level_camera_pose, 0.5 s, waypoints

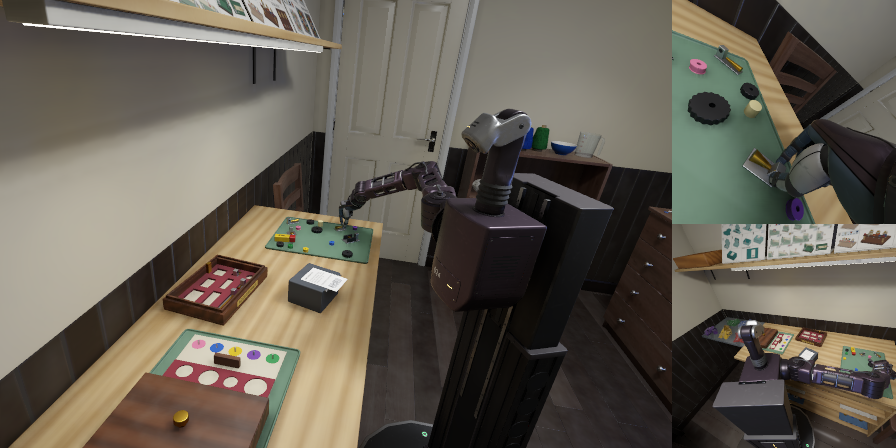R 86 641 1450, 0 100 0, -45 0 89, 2, tips 12 28 104, 14 48 106, 5 36 60, -9 34 54, -18 33 48. Base. Camera 669, 3 41 91, 100 -8 0
R521660613500600500455500589002t500500500i500500500m500500500r500500500l500500500 B500500500

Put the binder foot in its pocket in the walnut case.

R517649607500600500454500589000t501514496i502488495m500500496r500500497l500500497
